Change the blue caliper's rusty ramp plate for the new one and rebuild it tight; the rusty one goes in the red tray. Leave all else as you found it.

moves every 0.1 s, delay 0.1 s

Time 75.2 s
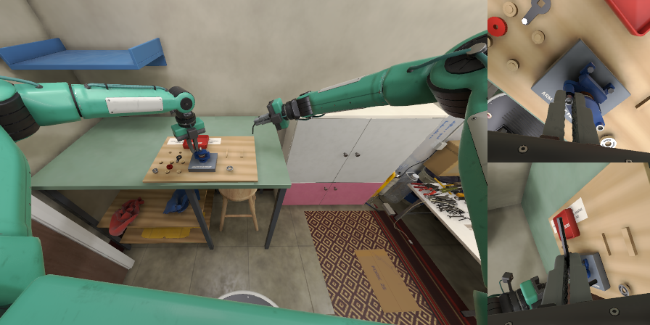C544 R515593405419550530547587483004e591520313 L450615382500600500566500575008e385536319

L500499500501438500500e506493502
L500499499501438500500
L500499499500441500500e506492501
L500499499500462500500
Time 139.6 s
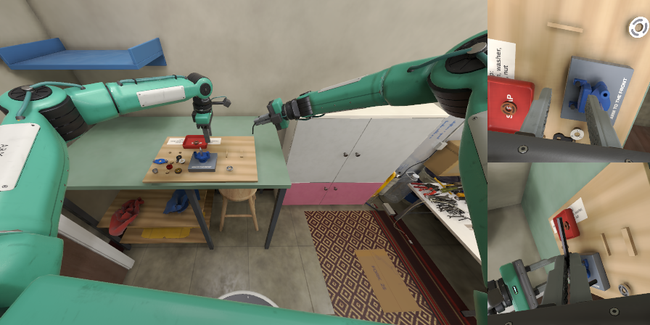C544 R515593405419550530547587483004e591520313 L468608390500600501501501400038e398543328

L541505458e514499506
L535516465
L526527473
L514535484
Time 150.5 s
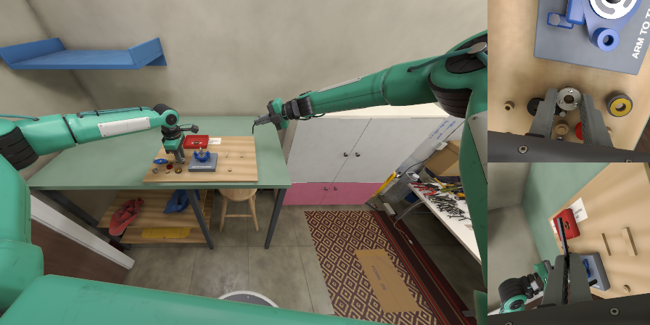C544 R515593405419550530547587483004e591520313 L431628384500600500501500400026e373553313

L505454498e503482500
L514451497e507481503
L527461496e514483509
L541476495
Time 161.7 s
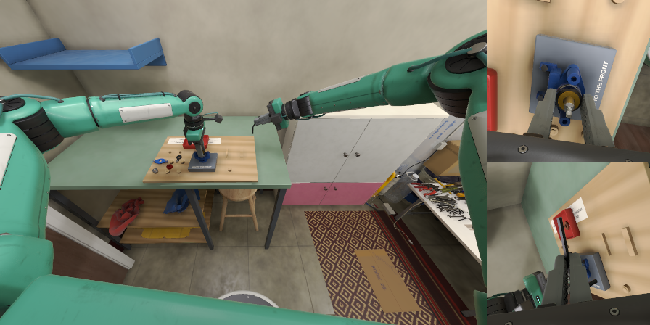C544 R515593405419550530547587483004e591520313 L456618382500600500501500400028e386547322

hold
hold
hold
L500495498
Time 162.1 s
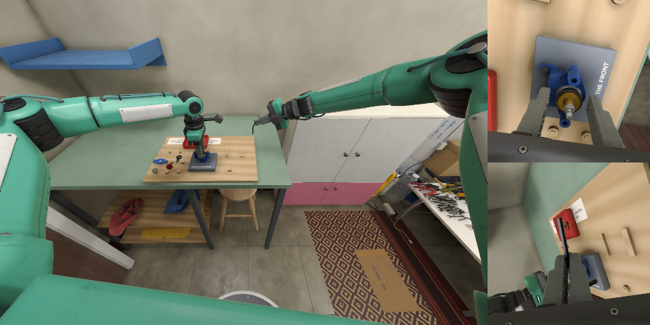C544 R515593405419550530547587483004e591520313 L457618382500600500501500400042e386547322

L500490499
L501483499
L501476499
L490476499
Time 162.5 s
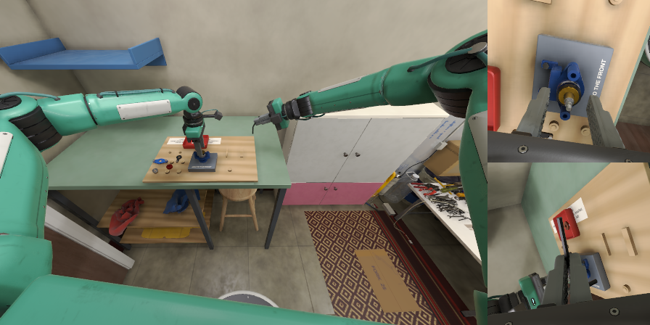C544 R515593405419550530547587483004e591520313 L457612382500600500501500400042e386545322

L471483500e485493488
L453492500
L446496501
L444499501
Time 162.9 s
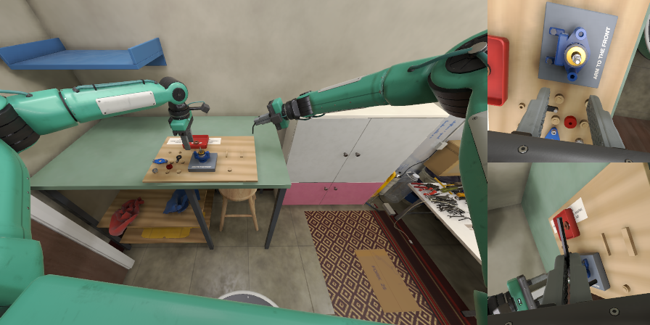C544 R515592405419550530547587483004e591520313 L440607383500600500501500400042e376544314

L445499501e476505479
L446500501e479504480
L447502501e482505482
L453511500e485509485
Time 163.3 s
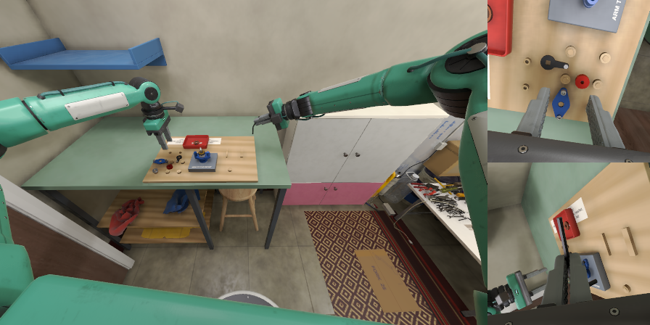C544 R515593405419550530547587483004e591520313 L417608384500600500501500400042e366547305

L466522500e491512492
L480531500e496511497
L492534500
L499530500
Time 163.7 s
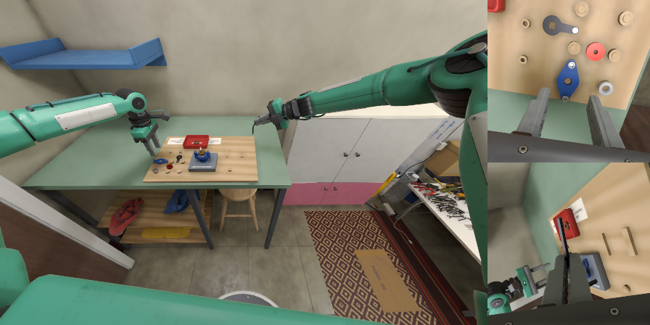C544 R515593405419550530547587483004e592520313 L407620384500600500501500400042e363551302

L501523499
L501513499
L501505499
L501500499
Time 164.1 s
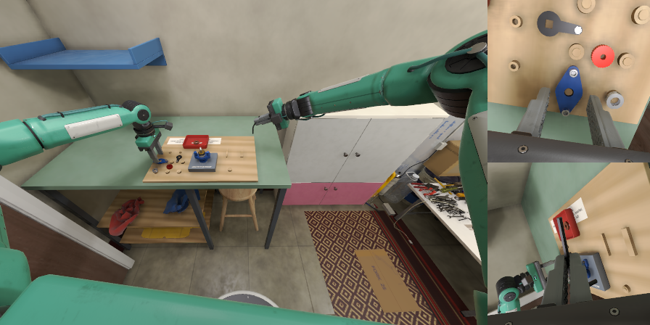C544 R515593405419550530547587483004e592520313 L407627384500600500501500400042e364554303

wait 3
L500504498
L500510498
L500512498
L501509499
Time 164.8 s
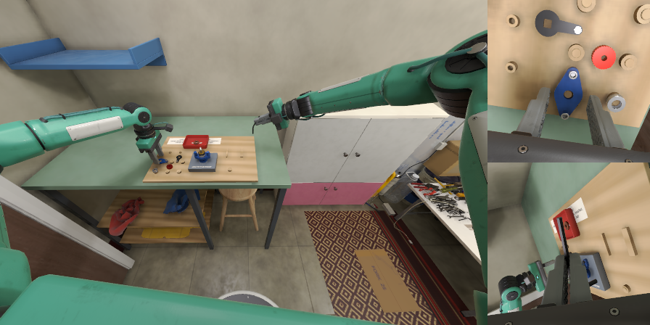C544 R515593405419550530547587483004e592520313 L406630384500600500501500400042e364555303

L501505499
hold
hold
hold
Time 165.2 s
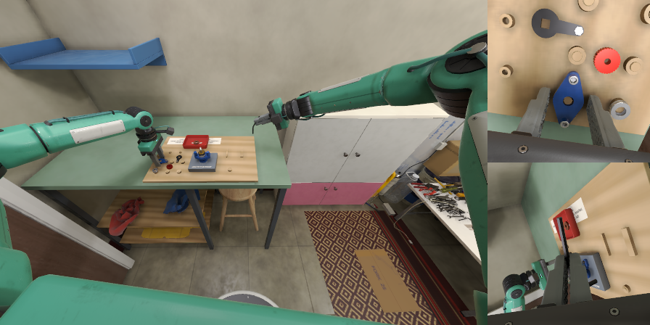C544 R515593405419550530547587483004e592520313 L406632384500600500501500400042e364556303

L501498499500500500481
hold
hold
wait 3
L501494499
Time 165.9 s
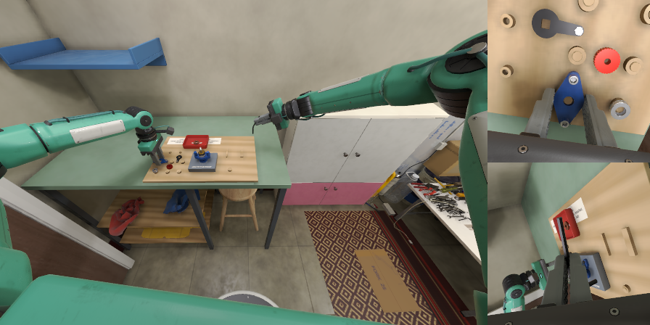C544 R515593405419550530547587483004e592520313 L406632384500600500501500400032e364556303

L501487499
L500475499
L500464498e501487500
L503455498e501484499
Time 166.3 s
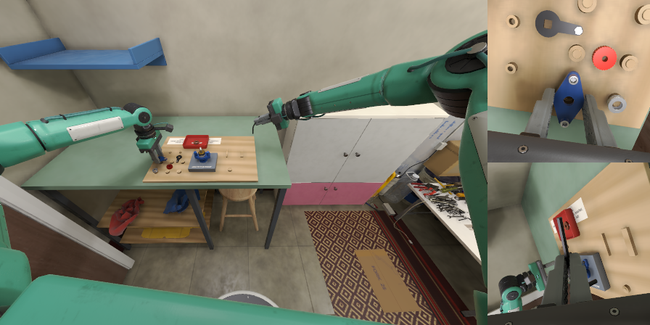C544 R515593405419550530547587483004e592520313 L406626384500600500501500400032e363553302

L508451498e504483502
L518458497
L533470497
L544483497
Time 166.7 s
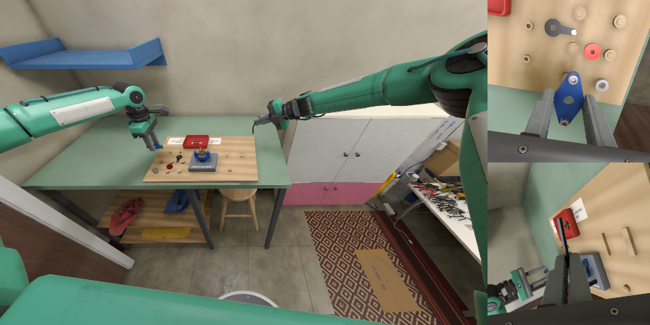C544 R515592405419550530547587483004e592520313 L411608383500600500501500400032e365547304

L549492498e521494522
L550498497e523492522
L550499497
L550499497
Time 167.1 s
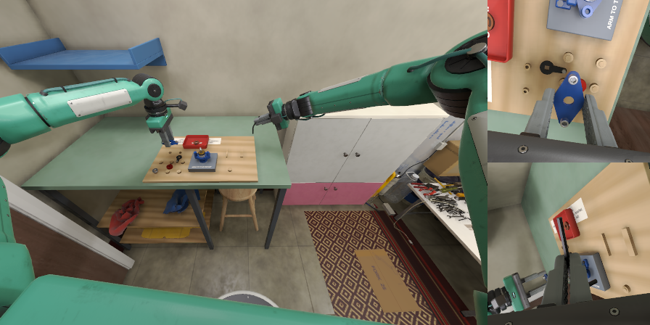C544 R515593405419550530547587483004e591520313 L431605383500600500501500400032e373544312

L550499497
L547500497
L541501498e526498519
L529505498e520499514
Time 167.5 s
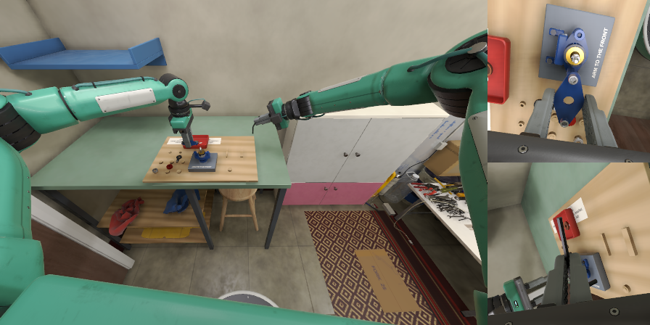C544 R515593405419550530547587483004e591520313 L451606382500600500501500400032e384543320

L515509498e511502508
L504510498
L500505499
hold
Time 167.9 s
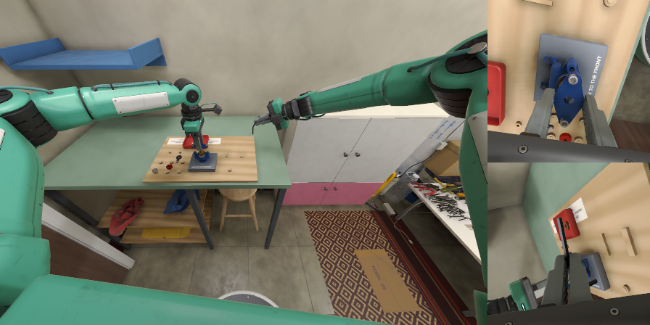C544 R515593405419550530547587483004e591520313 L457609382500600500501500400032e386544321

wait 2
L500499499
L500500499500501500500
L500502499
L500503499
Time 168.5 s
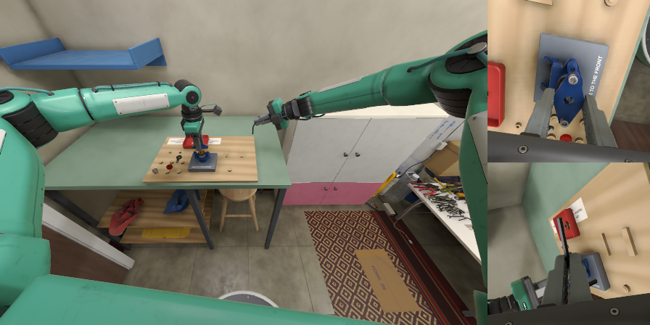C544 R515593405419550530547587483004e591520313 L456610382500600500500500400032e386544321

L500504499
L501504499
L501505498
L501505498
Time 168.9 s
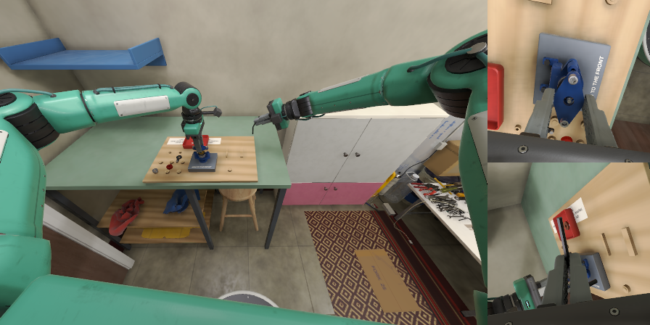C544 R515593405419550530547587483004e591520313 L456612382500600500500500400032e386545322

L501504499
L501504499
L500504499
L500504499
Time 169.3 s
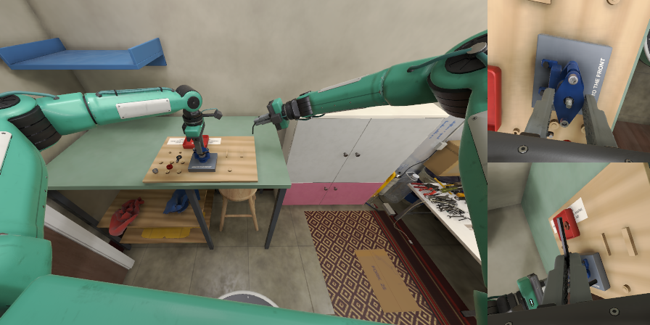C544 R515593405419550530547587483004e591520313 L456614382500600500500500400032e386546322

L500504499
L501504499501499501500
L501502499
L501500499500500500500
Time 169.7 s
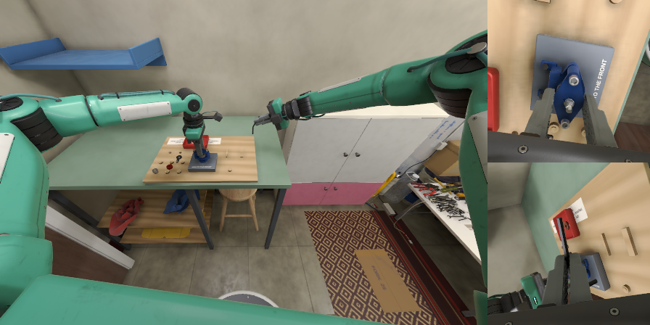C544 R515593405419550530547587483004e591520313 L456616382500600500501500400032e386547322

hold
hold
L500500499500500500510
hold
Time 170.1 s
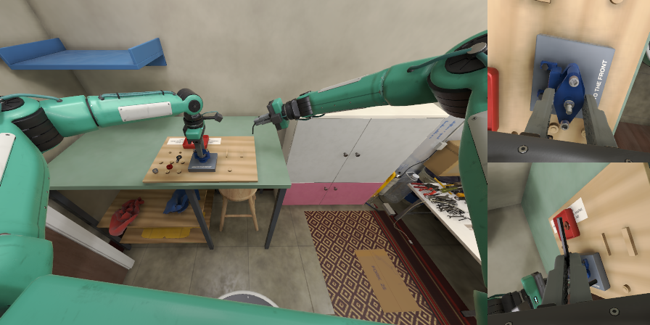C544 R515593405419550530547587483004e591520313 L456616382500600500501500400033e386547322

L501499499
hold
L501497499
L500491499
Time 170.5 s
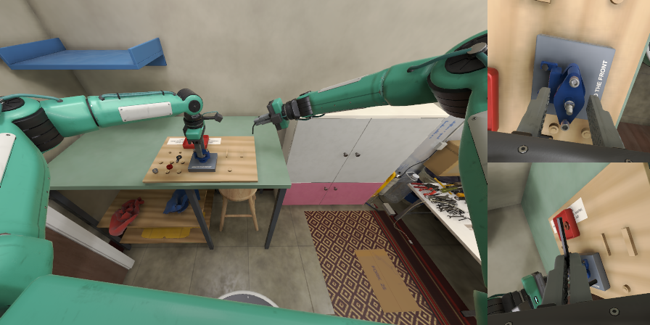C544 R515593405419550530547587483004e591520313 L456617382500600500501500400042e386547322

L500484499500497500500
L501483498500486500500e503491500
L501486498500473500500e503491500
L501490499500458500500e504492501
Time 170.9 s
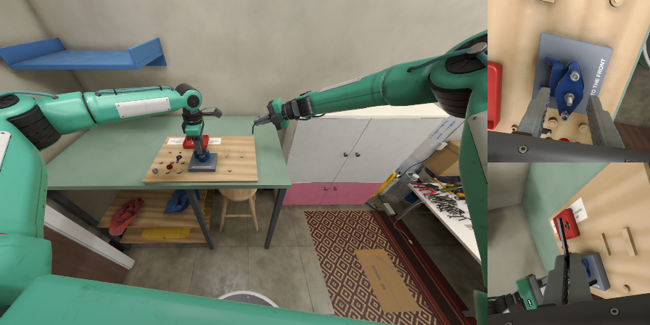C544 R515592405419550530547587483004e591520313 L456611382500600500514500401042e386543322

L500492499500447500500e503494501
L501494499500442500500e504493501
L503494498500441500500
L505495499500441500500
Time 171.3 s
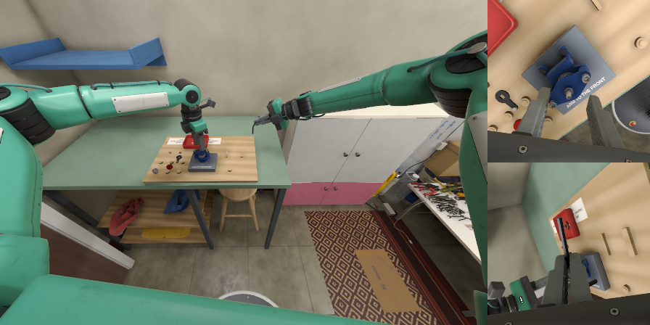C544 R515593405419550530547587483004e591520313 L457609382500600500578500437042e387540321

L505496499500441500500e507494503
L506498499500441500500e509493504
L506498498500441500500e509493504
L506499498500441500500e508496504
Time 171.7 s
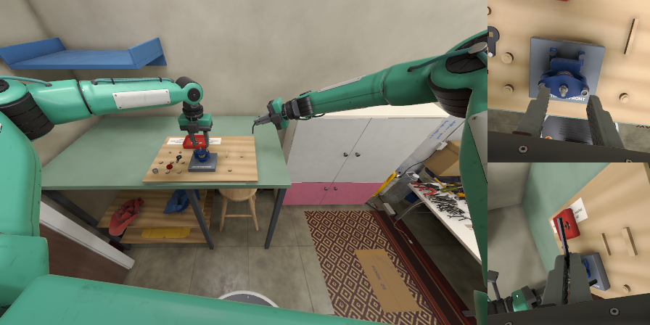C544 R515593405419550530547587483004e591520313 L459608382500600500599500517042e389537322

L507499499500441500500e508494503
L507499499500441500500e509495504
L507498499500441500500e509493503
L506499499500441500500e509493503
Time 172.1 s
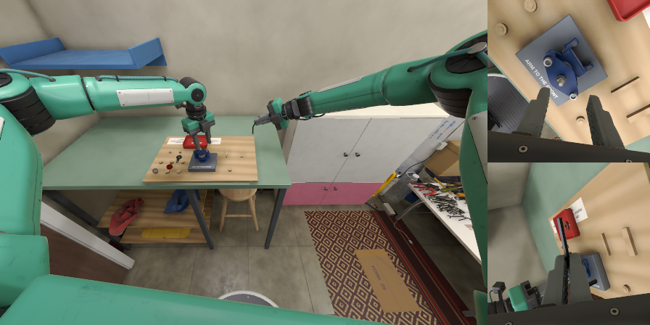C544 R515593405419550530547587483004e591520313 L461608382500600500552500585042e391534323

L506499499500445500500
L504499499500465500500
L501499499501486500500
L500499499
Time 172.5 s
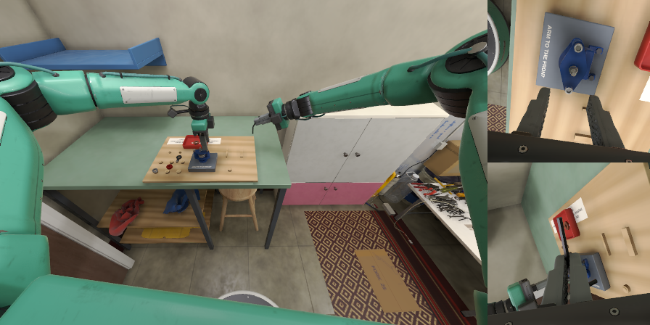C544 R515593405419550530547587483004e591520313 L463608382500600500492500600042e393533323

hold
L501499499500501500472
hold
hold
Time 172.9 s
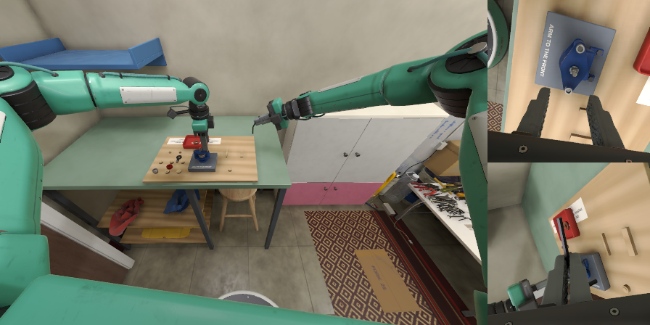C544 R515593405419550530547587483004e591520313 L463608382500600500492500600028e393533323

hold
hold
L500502499500499500500
L500506499
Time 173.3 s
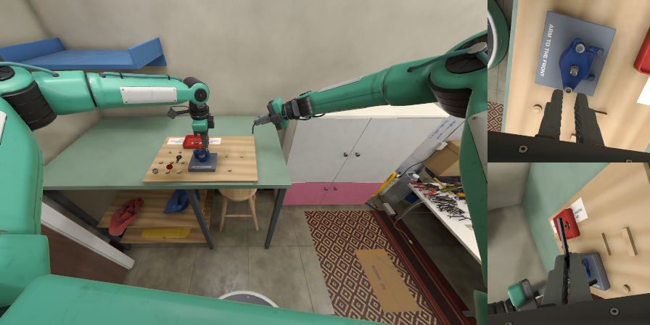C544 R515593405419550530547587483004e591520313 L463608382500600500492500600014e393533323

L500510499500499500500
L501512499500499500500
L501512498500498500500
L501509498
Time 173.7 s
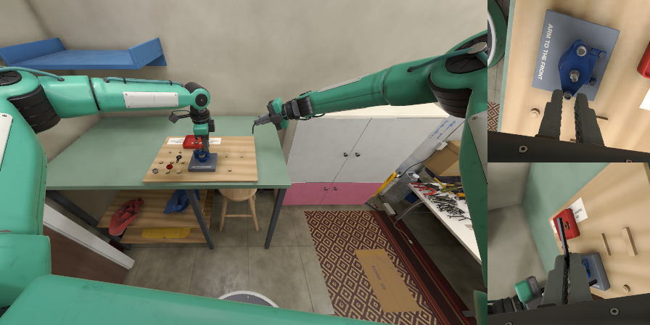C544 R515593405419550530547587483004e591520313 L463613382500600500490500599014e393535324

L500504499
hold
hold
hold
L501499499500525500492e503502502
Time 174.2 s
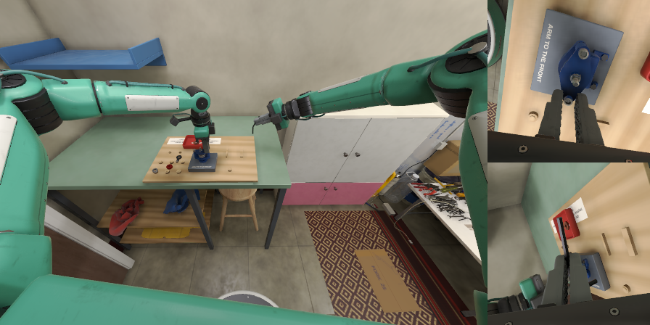C544 R515593405419550530547587483004e591520313 L463614382500600500490500599014e393536324

L501499499500550500500
L500499499500561500500e499509502
L500499499500562500500
L500499499500562500497e500508502
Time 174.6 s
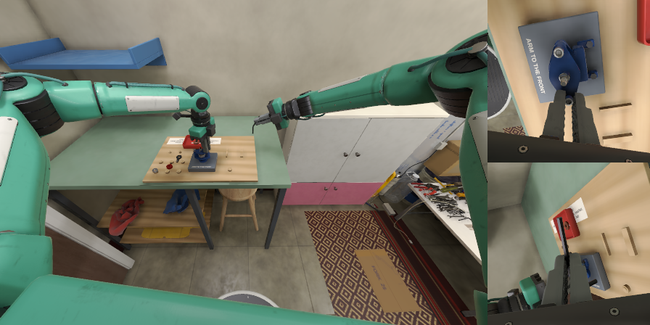C544 R515593405419550530547587483004e591520313 L463614382500600500554500584009e392539324

L501499499501563500500
L501499499500563500500e501507502
L501499499500563500500
L501499499500562500500e501506502
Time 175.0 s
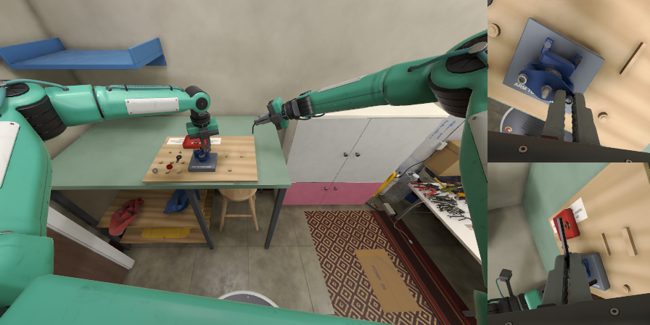C544 R515592405419550530547587483004e591520313 L463614382500600500599500510009e392541324

L500499499500562500500
L500499499500562500500e501506502
L500499499500562500500
L501499499501562500500e501507502
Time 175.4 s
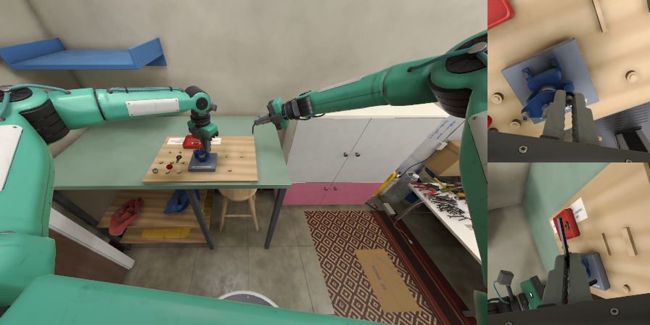C544 R515593405419550530547587483004e591520313 L463615382500600500570500429009e391544325

L501499499501563500500
L501499499500563500500e502505502
L500499499500563500500
L500499499500562500500e502504502
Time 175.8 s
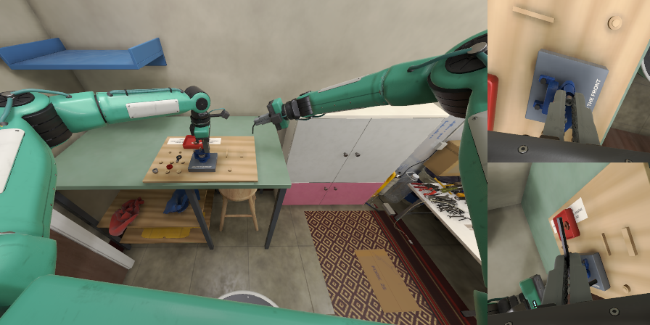C544 R515593405419550530547587483004e591520313 L463615382500600500488500401009e391546325

L500499499500562500500
L501499499501563500500e502505502
L501499499501562500500
L501499499500562500500e503503502
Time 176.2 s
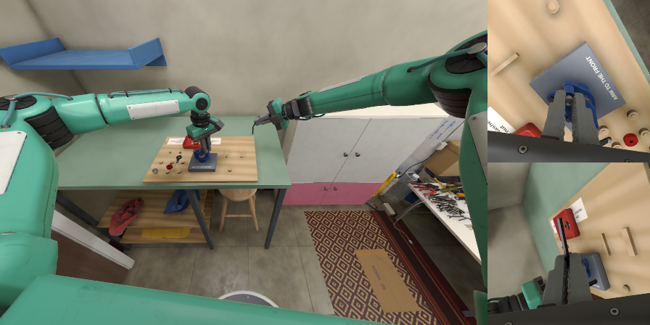C544 R515593405419550530547587483004e591520313 L463615382500600500415500447009e390548325

L500499499500563500500
L500499499500563500500
L500499499501558500500e502504502
L501499499501537500500
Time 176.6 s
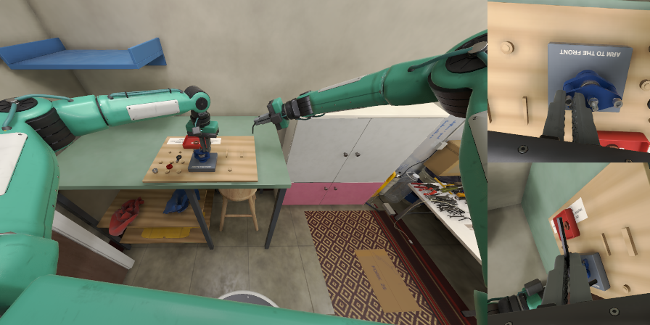C544 R515592405419550530547587483004e591520313 L463614382500600500406500533009e390549325

L501499499500515500500
hold
hold
L500499499501475500506
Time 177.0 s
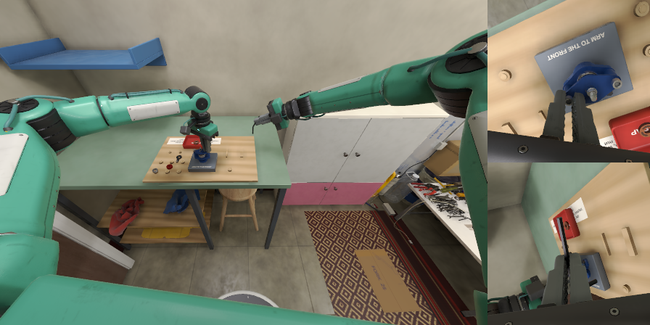C544 R515593405419550530547587483004e591520313 L463615382500600500416500554009e390549325

L500499499501450500500e502498501
L500499499500438500500
L501499499500437500500e504497502
L501499499500437500500
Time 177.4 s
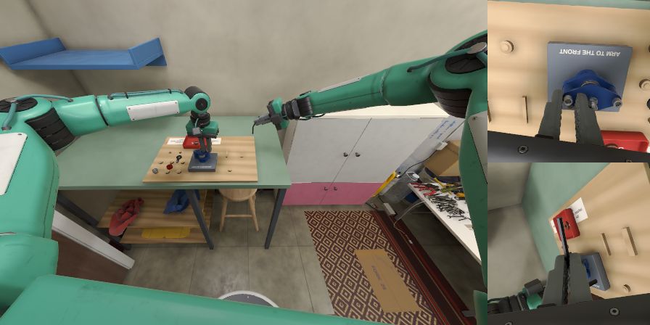C544 R515593405419550530547587483004e591520313 L463615382500600500401500489015e390548325

L501498499500437500500e503496501
L500498499500438500500
L500498499500438500500e503496501
L501499499500437500500
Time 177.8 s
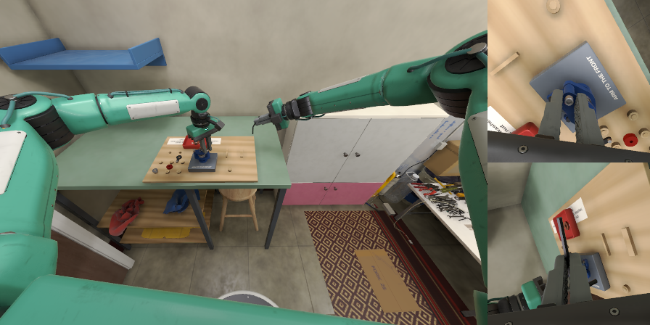C544 R515593405419550530547587483004e591520313 L463615382500600500446500416015e390547325

L501499499500437500500e505495502
L500499499500437500500
L500498499500437500500e502495500
L500499498500438500500
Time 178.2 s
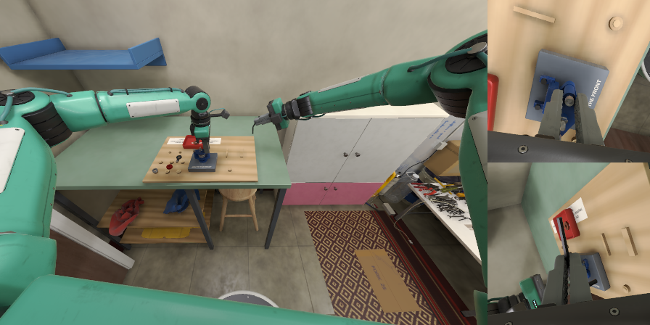C544 R515593405419550530547587483004e591520313 L463614382500600500533500406015e391544325

L501499498500438500500e504494501
L501500499500437500500
L501499499500437500500
L500499499500438500500e503497501
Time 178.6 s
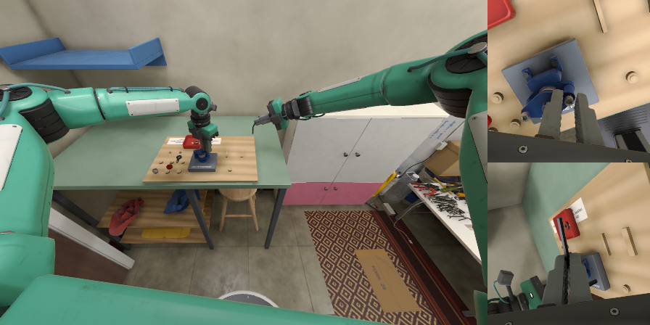C544 R515593405419550530547587483004e591520313 L463615382500600500594500467015e391542325

L500498499500438500500
L501498499500438500500e505493501
L501499499500437500500
L500499499500437500500e505493501
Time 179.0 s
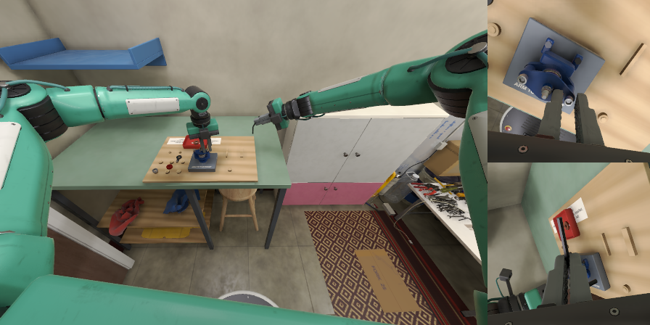C544 R515593405419550530547587483004e591520313 L463614382500600500585500553015e392539324

L500499498500437500500
L500499499501438500500e505493501
L501499499501442500500
L501499499500463500500
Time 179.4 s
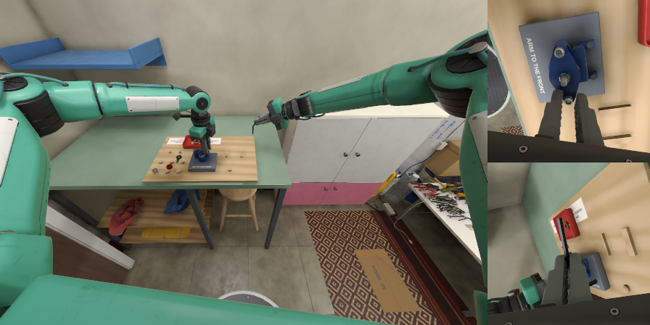C544 R515593405419550530547587483004e591520313 L463615382500600500512500599015e393536324

L501499498500485500500
L500499499
hold
hold
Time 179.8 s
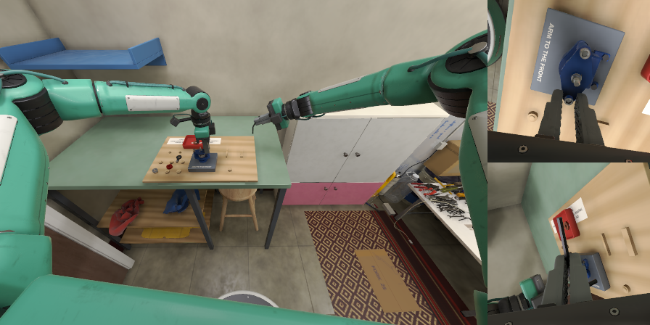C544 R515593405419550530547587483004e591520313 L463615382500600500489500599015e393536324

hold
L500499499500525500492e502503502
L500498499500550500500
L500498499500561500500e500507502
L501498499500562500500
